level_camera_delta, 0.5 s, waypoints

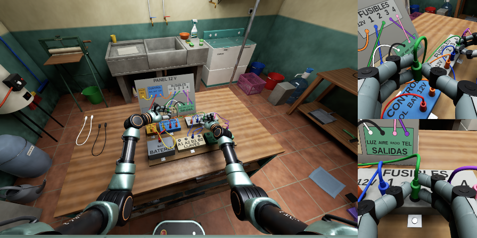R 174 659 598, -23 43 88, 96 -7 28, 5, tips 0 -15 145, 12 7 146, -12 8 147. L -64 541 548, 60 38 71, 74 9 -67, 6, tips 0 12 145, 12 -11 146, -12 -12 146. Base. Head 0 48. Camera 747, 0 74 67, 100 0 0

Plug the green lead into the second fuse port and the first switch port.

R499518498499500500495t500518492i500486493m500485493 L500500500500500500494t500483492i500515493m500514494 B500500500
